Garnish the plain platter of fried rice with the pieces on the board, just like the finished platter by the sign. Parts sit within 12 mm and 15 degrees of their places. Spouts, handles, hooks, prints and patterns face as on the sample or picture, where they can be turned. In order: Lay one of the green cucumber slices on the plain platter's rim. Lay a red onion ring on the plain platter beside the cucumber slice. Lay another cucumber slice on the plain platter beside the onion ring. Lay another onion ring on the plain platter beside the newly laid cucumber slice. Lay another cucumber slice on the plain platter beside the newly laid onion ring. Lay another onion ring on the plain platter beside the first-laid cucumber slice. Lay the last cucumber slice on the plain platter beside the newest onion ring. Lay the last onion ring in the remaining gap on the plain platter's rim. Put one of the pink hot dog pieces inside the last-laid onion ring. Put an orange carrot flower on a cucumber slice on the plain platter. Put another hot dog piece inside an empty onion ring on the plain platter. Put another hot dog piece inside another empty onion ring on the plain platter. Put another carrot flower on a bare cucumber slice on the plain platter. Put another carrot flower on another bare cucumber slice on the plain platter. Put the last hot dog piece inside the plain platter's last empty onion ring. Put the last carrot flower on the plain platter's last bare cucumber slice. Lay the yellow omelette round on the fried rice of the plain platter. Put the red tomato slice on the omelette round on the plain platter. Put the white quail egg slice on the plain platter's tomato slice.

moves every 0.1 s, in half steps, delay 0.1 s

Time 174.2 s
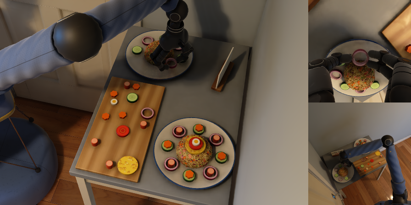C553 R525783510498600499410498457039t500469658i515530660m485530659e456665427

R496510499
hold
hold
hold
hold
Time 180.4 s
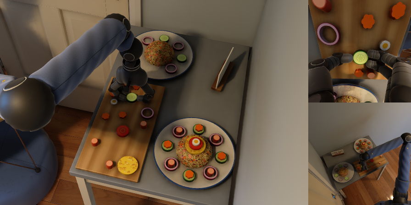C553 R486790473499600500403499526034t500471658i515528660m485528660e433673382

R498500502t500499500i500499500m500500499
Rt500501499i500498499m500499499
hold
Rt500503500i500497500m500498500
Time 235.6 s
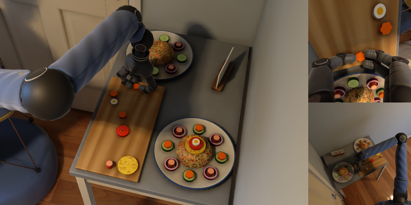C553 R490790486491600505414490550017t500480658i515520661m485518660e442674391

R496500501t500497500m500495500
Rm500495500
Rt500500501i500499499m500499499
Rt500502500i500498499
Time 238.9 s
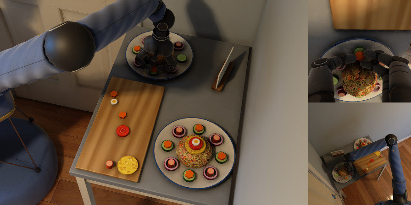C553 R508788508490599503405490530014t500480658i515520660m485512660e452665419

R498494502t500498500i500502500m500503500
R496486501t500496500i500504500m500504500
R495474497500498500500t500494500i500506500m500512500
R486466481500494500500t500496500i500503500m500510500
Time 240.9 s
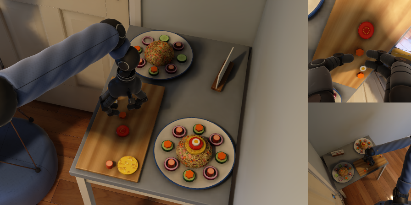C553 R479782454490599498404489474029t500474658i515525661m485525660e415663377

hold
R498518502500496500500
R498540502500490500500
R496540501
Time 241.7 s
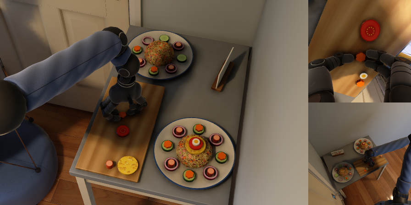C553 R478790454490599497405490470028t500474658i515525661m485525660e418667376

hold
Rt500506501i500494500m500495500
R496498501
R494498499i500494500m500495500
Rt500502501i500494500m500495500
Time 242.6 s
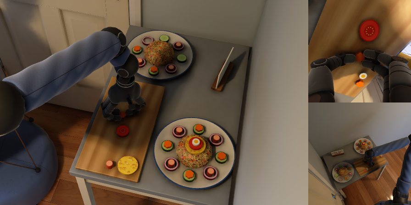C553 R478790453490599497405490470017t500478658i515519660m485516660e418667376

Rt500502500i500498499m500500499
hold
R498498502m500499500
R498496502i500498500
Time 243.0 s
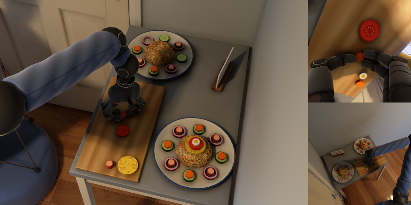C553 R478790453490599497405490470016t500478658i515519660m485515659e418667376

R498490502
R499480504i500497499
R511468517500496500500t500502500
R524460534500492500500m500499500
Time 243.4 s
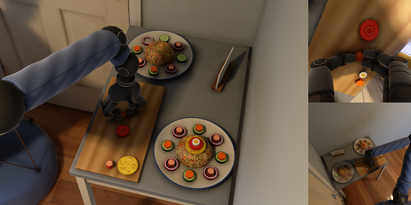C553 R478788454490599497405490470015t500479658i515518660m485515660e418666376

R542464556500490500500
R554468573500486500500
R561476580500484500500
R563480581500482498500
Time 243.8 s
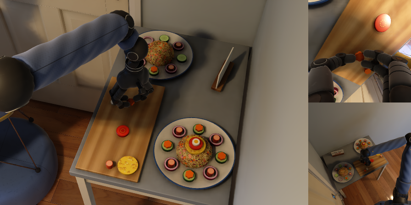C553 R487781465490599496408489463015t500479658i515518660m485515660e424659389

R563482581500484498500e567504569
R563484581500484498500e570512568
R563490579502484498500e568518567
R563488581502482498500e565518571
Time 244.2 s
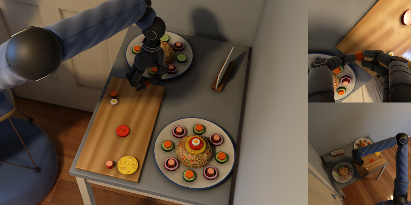C553 R501778482491599494413489451015t500479658i515518660m485515660e437657408

R563490582502482498500e557512581
R564492583500484498500e556514585
R563494581500484498500e557524581
R563498581502484498500e549518588
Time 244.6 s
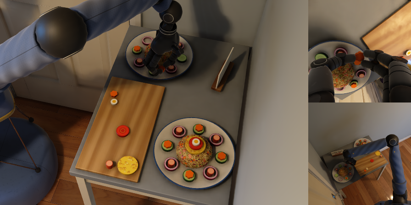C553 R515776500491599493420489441015t500479658i515518660m485515660e449659426

R563500581502484498500e543516597
R563500581500484498500e549530588
R553508568500486498500e546536573
R540518551500488498500e540538553
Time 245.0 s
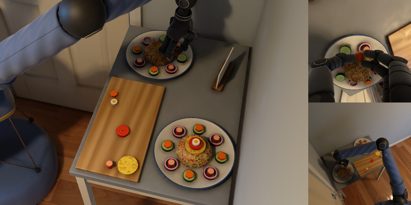C553 R531777519492599492429489430015t500479658i515518660m485515660e461664451

R521520527
R504520509
R496512501
hold
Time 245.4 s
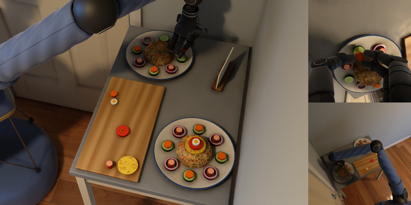C553 R535782524492599492432489428015t500479658i515518660m485515660e465668454

hold
R498496500
hold
R498496500
R498496500
hold
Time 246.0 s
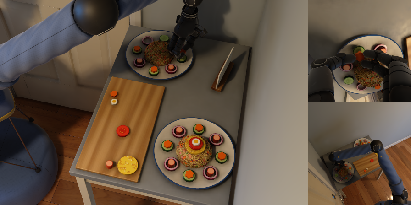C553 R535782525493599492432489428015t500479658i515518660m485515660e465668454

R498496500
hold
R496496499
hold
R496500499
R492508498
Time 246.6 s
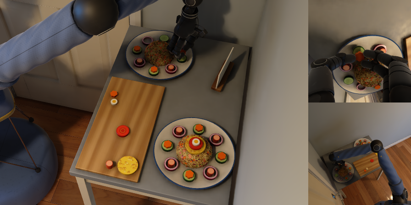C553 R535782524493599492432489428015t500479658i515518660m485515660e465668453

R490512498
R492512498
R494514501
R496518501
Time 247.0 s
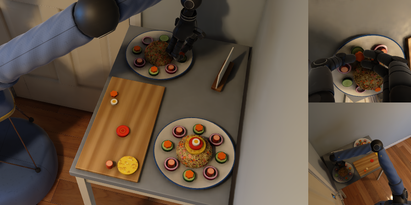C553 R534785524493599492432489428015t500479658i515518660m485515660e465669452

R498514502
R498506500
hold
hold
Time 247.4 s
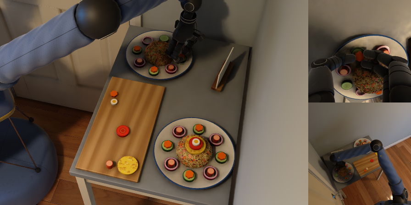C553 R534788524492599492432489428015t500479658i515518660m485514660e466670452

R496498501500500498500t500501499i500499499m500500501
Rt500500499i500500501m500501500
R496498499t500498500i500502500m500502500
R496496499t500497501i500503500m500503500
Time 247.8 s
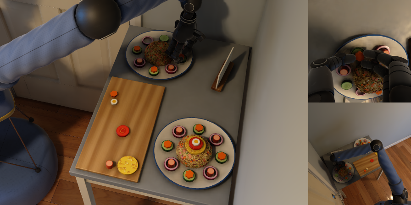C553 R534788524493599492432489427015t500479658i515519661m485514659e466670452

R496486501t500496500i500504499m500505500
R494474499t500498500
R487464483i500501500m500505500
R478460461500498498500t500501500e484490458
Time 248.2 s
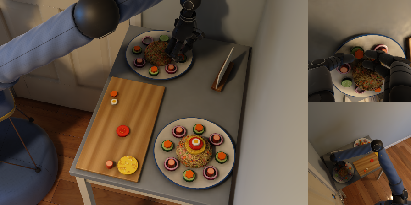C553 R534785523493599492432489427023t500475658i515522660m485519659e465669452

R464464435502496498500m500503501e478492428
R454470419502496500500e472492410
R449476412500496500500e469496406
R449480410500494498500
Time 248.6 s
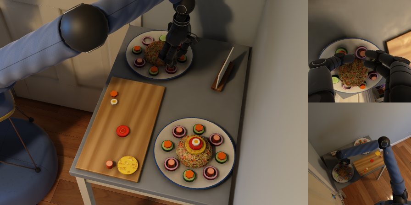C553 R526778509494600494434491426024t500476658i515522660m485522660e459666436

R449484410500494500500
R447484409500496500500
R448486407500496500500
R446488407500494500500e461522404
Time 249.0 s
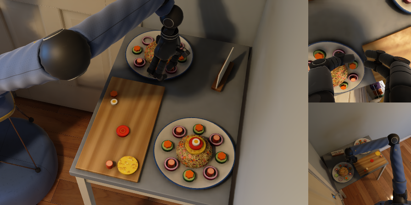C553 R516775489496600495436493423024t500476658i515522660m485522660e450666414

R448490407500494500500e460528406
R449490410498496500500e458532409
R451492412498496500500e456534415
R454492417498496500500e455532423
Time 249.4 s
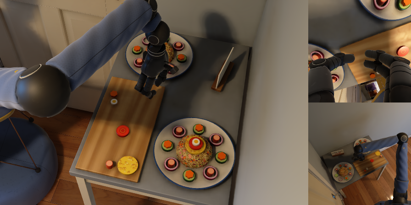C553 R505774469497600496440495421024t500476658i515522660m485522660e440672391

R455492421500496500500e450520435
R456494426e444508443
R458494428498496500500e435486460
R458494426498496500500e418464473
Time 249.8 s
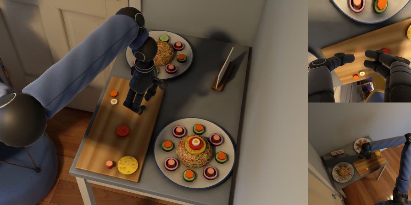C553 R496773453498600497442496419024t500476658i515522660m485522660e428677375

R457494424500496500500e404448482
R454494419500496500500e393438492
R451496412500494500500e389440495
R448498407500494498500e396470478
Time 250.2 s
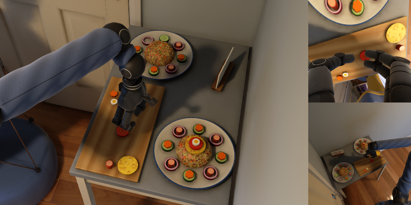C553 R485773433498600497445497416024t500476658i515522660m485522660e401663369

R448500407500496498500e410502463
R448504407500496498500e416514460
R449504410500496500500
R455508421500496500500
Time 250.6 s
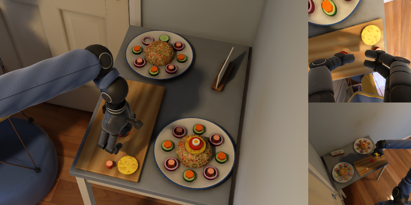C553 R476774415499600499448499415024t500476658i515522660m485522660e385664363

R462516437498496500500
R478522461498498500500
R491524484
R498516500
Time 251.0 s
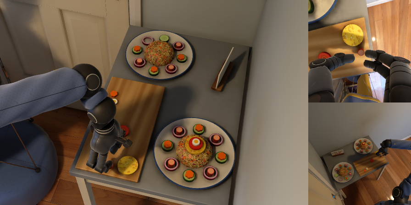C553 R470778403500600499450499414024t500476658i515522660m485522660e372667357

hold
hold
hold
hold
hold
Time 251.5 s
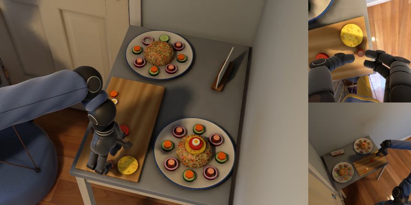C553 R470780403499600499449499414024t500476658i515522660m485522660e373667357

hold
R500500502
hold
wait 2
R498518502500490500500t500499500i500501500m500501500
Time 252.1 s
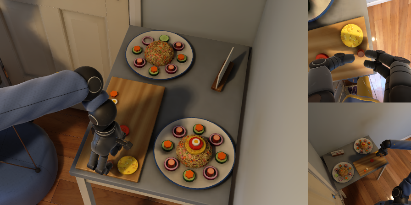C553 R470780403499600499449499414024t500476658i515522660m485522660e373668357

R498538500500482500500
R500538500500486500500m500501500
R498524500
hold
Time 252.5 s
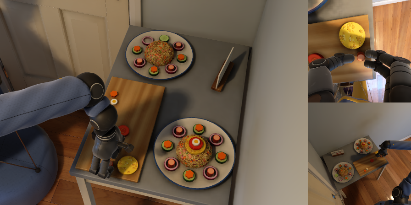C553 R470786403499600499457499410025t500475658i515523660m485523660e376670355

R498500502
hold
hold
Rt500505501i500495500m500495500
R498496500
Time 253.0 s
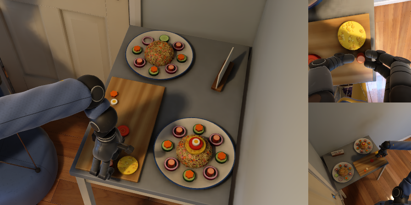C553 R470788403499600499457499410025t500475658i515523660m485523660e376671355

Rt500505500i500495500m500495500
Rt500504500i500495500m500495500
Rt500498500i500495500m500499500
Ri500495500
